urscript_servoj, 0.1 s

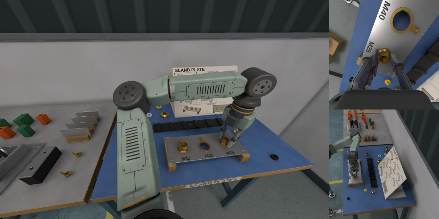R joints -14 112 72 111 62 97 -38, 507 -307 959, 0 0 -100, 90 44 0, 30. Torso joints 578. Base. Camera 243 -11 1324, 81 -11 -58, -13 -99 0
servoj([-0.2467, 1.9625, 1.2613, 1.9398, 1.0907, 1.6922, -0.6704])
rq_move(191)
set_torso([0.578])
set_base([0.000, 0.000, 0.0000])

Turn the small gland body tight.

servoj([-0.2535, 1.9809, 1.2724, 1.9422, 1.0805, 1.6738, -1.1686])
